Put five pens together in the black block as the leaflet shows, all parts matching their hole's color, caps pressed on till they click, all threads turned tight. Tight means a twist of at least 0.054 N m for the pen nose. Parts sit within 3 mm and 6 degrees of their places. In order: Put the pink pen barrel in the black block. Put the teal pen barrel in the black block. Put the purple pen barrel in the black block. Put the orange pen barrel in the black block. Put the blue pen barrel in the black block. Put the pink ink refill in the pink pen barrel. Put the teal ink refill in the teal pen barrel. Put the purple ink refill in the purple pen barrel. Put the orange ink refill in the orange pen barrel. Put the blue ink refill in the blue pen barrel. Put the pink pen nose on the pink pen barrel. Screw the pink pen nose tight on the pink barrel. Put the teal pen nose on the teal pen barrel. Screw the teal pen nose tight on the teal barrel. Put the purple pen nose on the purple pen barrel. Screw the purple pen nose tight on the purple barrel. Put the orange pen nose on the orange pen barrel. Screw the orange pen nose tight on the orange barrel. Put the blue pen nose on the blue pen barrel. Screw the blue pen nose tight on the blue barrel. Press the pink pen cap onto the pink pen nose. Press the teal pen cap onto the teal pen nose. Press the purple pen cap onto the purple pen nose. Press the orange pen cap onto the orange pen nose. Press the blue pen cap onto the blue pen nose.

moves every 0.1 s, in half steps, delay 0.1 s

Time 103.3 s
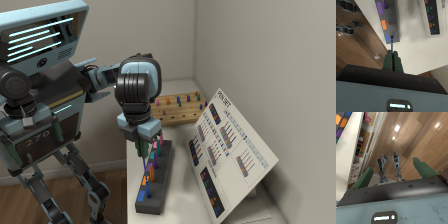C533 R406609373499600500438500421110e357569316 L480614370500600499583499445004e477577445

L500510500
L500510500
L500510500
L500508500
hold
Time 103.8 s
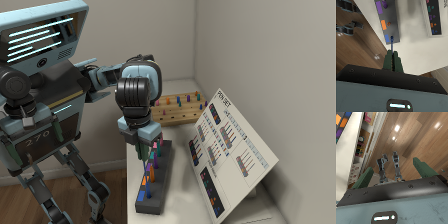C533 R406609373499600500438500421110e357569316 L480616370500600499583499445004e478578445

hold
hold
L500518500
L500536500
L502552499
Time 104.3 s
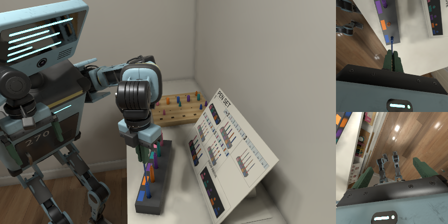C533 R406609373499600500438500421110e356569316 L480621370500600499583499445004e479580446

L500560500
L500564500
L500562500
L500556500e507518503
L500546500e505514504
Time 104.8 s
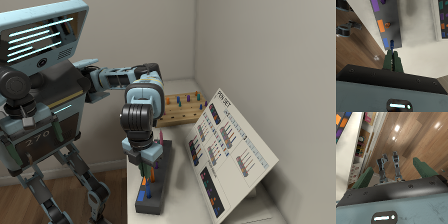C533 R406609373499600500438500421110e357570316 L480637370500600499583499445004e482588447

L499528498
L500516500
hold
L500502500
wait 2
L500502500500500500518
